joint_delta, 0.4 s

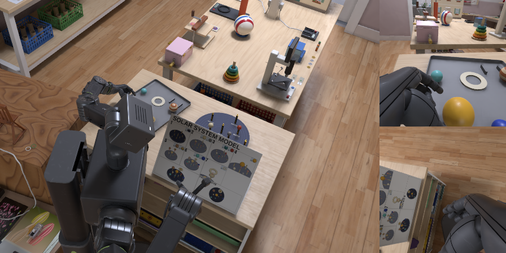R joints -14 119 60 134 -32 67 -62, 269 -84 458, -30 83 -47, 54 -26 -80, 81, tips 13 -10 103, 18 89 104, 3 90 105, -11 90 102, -24 88 86. L joints 115 147 -116 49 143 -56 -36, -20 718 51, 66 -23 -71, -32 -95 0, 44, tips 12 -1 105, 13 -78 106, 5 -37 62, -8 -34 55, -18 -33 50. Torso joints 719. Base. Camera 207 -700 1444, 5 67 -74, 99 4 10

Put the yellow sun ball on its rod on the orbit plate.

Rt500500500i500500500m500500500r500500500l500500500 L502499498501497504502499t500500500i500500500m500500500r500500500l500500500 B500500500
